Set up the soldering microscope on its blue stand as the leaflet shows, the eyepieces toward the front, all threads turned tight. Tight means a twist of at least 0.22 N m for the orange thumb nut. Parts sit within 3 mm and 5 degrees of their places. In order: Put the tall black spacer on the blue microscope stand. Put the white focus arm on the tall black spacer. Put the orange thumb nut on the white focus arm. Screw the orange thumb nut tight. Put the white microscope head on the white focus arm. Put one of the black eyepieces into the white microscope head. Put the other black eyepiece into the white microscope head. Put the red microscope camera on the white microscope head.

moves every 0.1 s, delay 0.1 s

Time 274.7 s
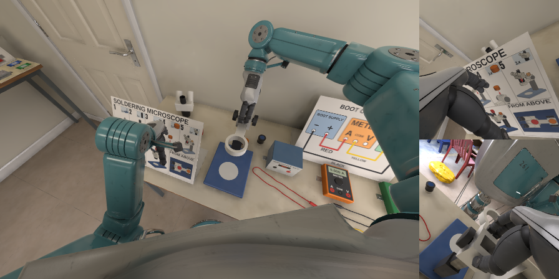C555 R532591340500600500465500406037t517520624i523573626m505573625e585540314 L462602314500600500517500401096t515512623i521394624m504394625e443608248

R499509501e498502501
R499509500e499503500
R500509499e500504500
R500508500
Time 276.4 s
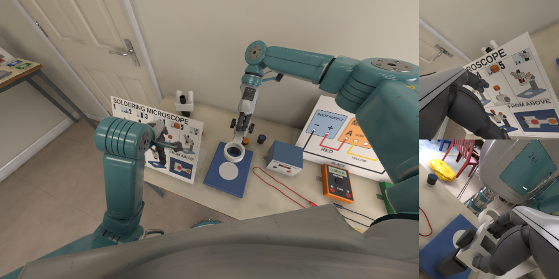C555 R532604340498600500466499406037t517521624i523573626m505573626e583546314 L462601313500600500517500401096t515512623i521394624m504394625e444608249

R500517500
R500509500
hold
hold
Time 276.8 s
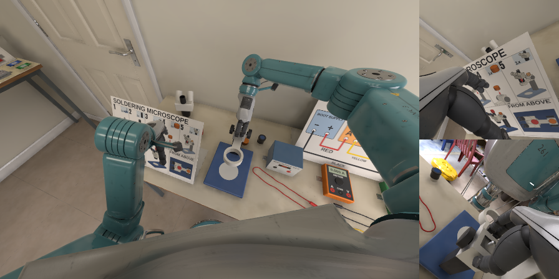C555 R532612340499600500467499406037t516521624i523573626m505573626e582550314 L462601313500600500517500401096t515512623i521394624m504394625e444608249

R500501500t502529492i498481495m500489497
Rt500510498i499493499m500496499
R500500499t500499500i500501500m500501500
R500499500t500499500i501501500
R500496500t500499500i501502500m500502500
R500492500t500499500i500502500m500502500
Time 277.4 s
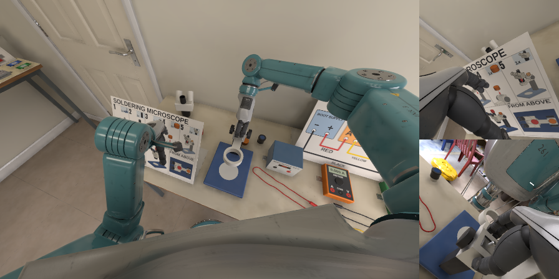C555 R532612340499600500467499406042t516518625i523575626m505575626e582550314 L462601313500600500517500401096t515512623i521394624m504394625e444608249

R500485500t500495500i500505500m500505500
R500478500500501500500t499489499i499510499m500510499
R501467501500506500500t499488500i499513500m500513500e509483499
R503460503500512500500i499508500m499508500e514479497
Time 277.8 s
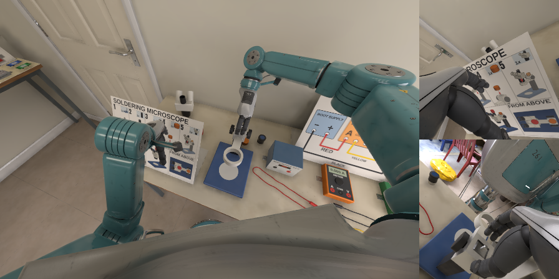C555 R532604340498600500466499406056t516511624i522582625m505582626e583547314 L462601313500600500517500401096t515512623i521394624m504394625e444608249

R513464513500520500500t500496500
R523474524500527500500
R529485531500531500500
R529495532500532500500m500500499
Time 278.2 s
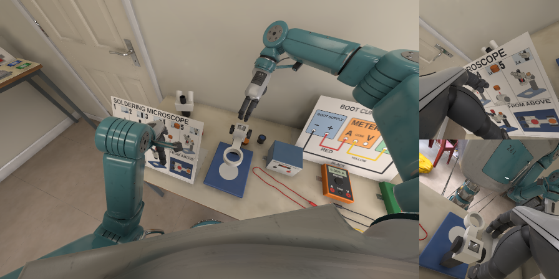C555 R538591347499600501439500421068t515505624i522588626m504588626e590541312 L462602314500600500517500401096t515512623i521394624m504394625e444608249

R523513525500532500500
R516529517500532500500e521510487
R509539509500532500500t500501500e522512487
R505541505500532500500
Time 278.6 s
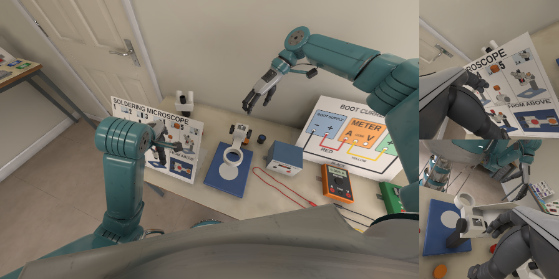C555 R547598357499600500410499457068t516505624i522588626m504588625e597543308 L462602314500600500517500401096t515512623i521394624m504394625e444608249

R502543502500532500500
R501543500500532500500
R500544499501532500500
R500544499501532500500
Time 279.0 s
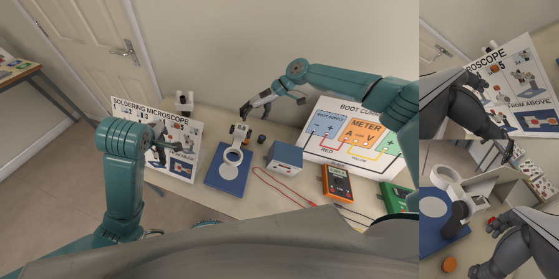C555 R548613358500600500400500496067t516506624i522588626m504588625e605549302 L462602313500600500517500401096t515512623i521394624m504394625e444608249

R500546499500532500500e508509491
R499548499500531500500e502507496
R499547499501529500500
R499543499501525500500
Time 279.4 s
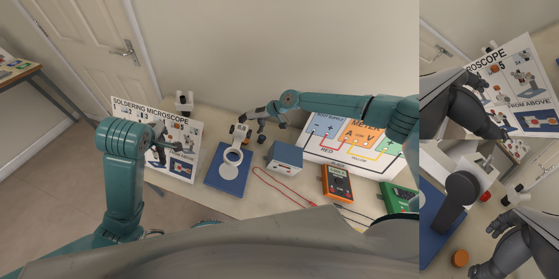C555 R548635358500600500411501546067t516506624i522588626m504588625e608553298 L462601314500600500517500401096t515512623i521394624m504394625e444608249

R498533498501516501500
R498523499501508501500
R499513499500503500500
hold
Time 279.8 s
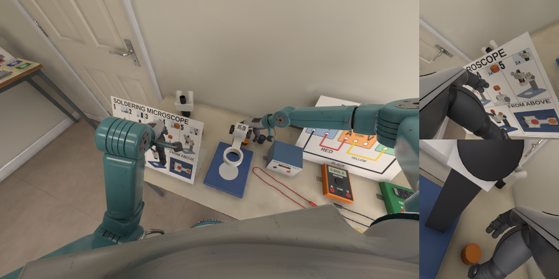C555 R548647358499600500423499564067t516506624i522588626m504588625e606557299 L462602314500600500517500401096t515512623i521394624m504394625e444608249

hold
hold
R499512500t500506500i500496499m500495500
R499523501501501499500
R499526501t500506500i500495500m500495500
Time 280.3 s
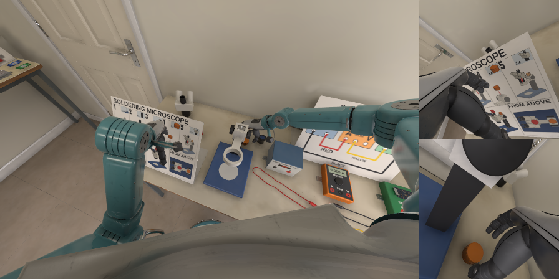C555 R548649358500600500423500564066t516507624i522587626m504587625e605558300 L462602314500600500517500401096t515512623i521394624m504394625e444608249

R500520501t499505500i500494500m500495500
R500512500t499504500i500494500m500495500
Rt500504500i500495500m500495500
Rt500504500i500495500m500495500
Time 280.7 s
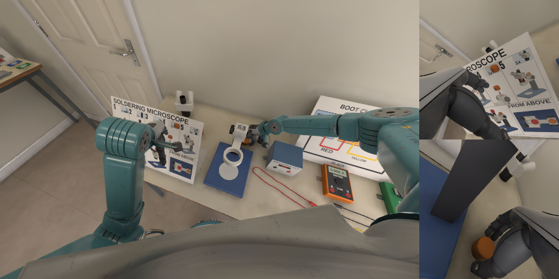C555 R548658358501600501424500565051t515513624i521580625m504580625e601564300 L462602313500600500517500401096t515512623i521394624m504394625e444608249

R500500500t500504500i500495500m500495500
Rt500504500i500496500m500495500
Rt500504500i500496500m500495500
Rt500504500i500496500m500495500
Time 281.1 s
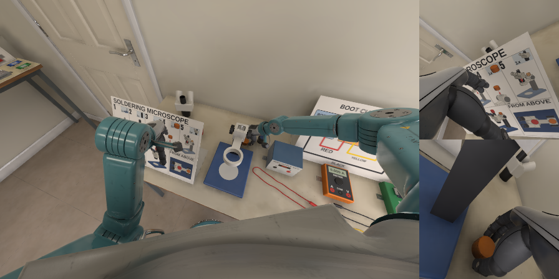C555 R548658358501600501424500565042t515517624i521575625m504575625e601564300 L462602314500600500517500401096t515512623i521394624m504394625e444608249

Rt500504500i500496500m500495500
Rt500504500i500496500m500496500
Rt500504500i500496500m500495500
Rt500499500i500501500m500495500
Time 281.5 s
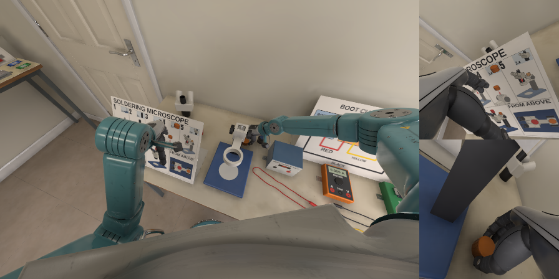C555 R548658358501600501424500565032t515522624i521570625m504569625e601564300 L462602314500600500517500401096t515512623i521394624m504394625e444608249

Rt500503500i500498500m500499500
Rt501512498i499493499m500498499
Rt501517496i499491498m500497498
Rt501513497i499493498m500497498
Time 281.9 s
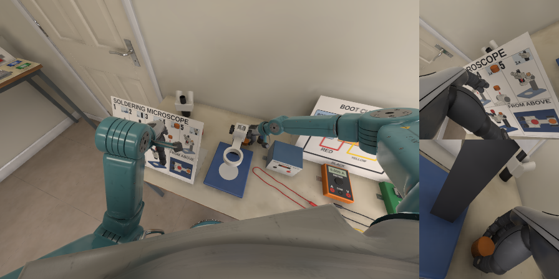C555 R548658358501600501424500565032t515521625i521569625m504567626e601564300 L462602314500600500517500401096t515512623i521394624m504394625e444608249

Rt501514497i500491498m500496499
Rm501496499
R500492500500498500500t501514497
R500478500499495500500i499490497m501495498e508488499
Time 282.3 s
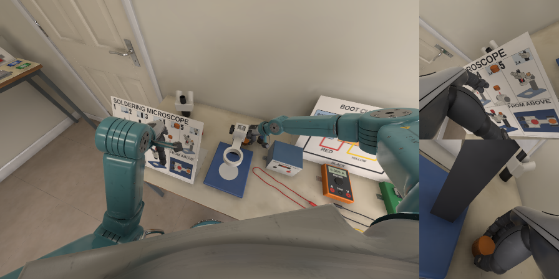C555 R548658358501600501424500565029t515524624i521569625m504567625e601564300 L462602314500600500517500401096t515512623i521394624m504394625e444608249

R500463501500488500500t501515496m500495498e513484497
R500452500500479500500t501516496i499489497e514484495
R500446500499471500500t501518495i500488497m500495498e510486497
R500443500499467501500t502519495i500487497m500494498e504486502
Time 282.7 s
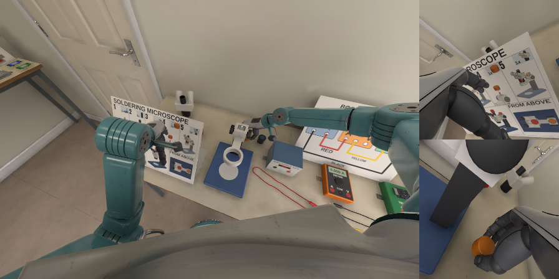C555 R548644358501600501414500551029t515524624i521569625m504567625e606558299 L462602314500600500517500401096t515512623i521394624m504394625e444608249

R499444500499466501500e498486506
R500446500499466500500i499487496e492484511
R500448500499466500500e486483515
R499449500499466500500e481483517
